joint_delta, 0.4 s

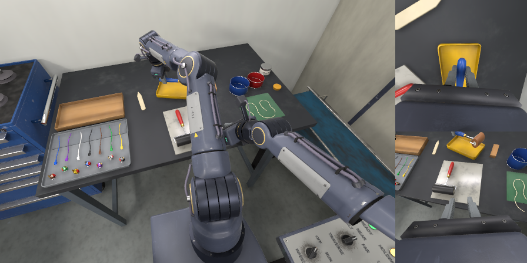R joints -48 72 45 74 -39 31 -15, 159 435 160, -24 66 -71, 94 34 0, 30. L joints 84 48 -47 41 54 73 42, -5 849 84, 14 22 -97, 36 90 25, 20. Torso joints 526. Camera -13 76 671, 13 58 -81, 98 -22 0

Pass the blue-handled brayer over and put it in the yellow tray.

L534566517439518472547480
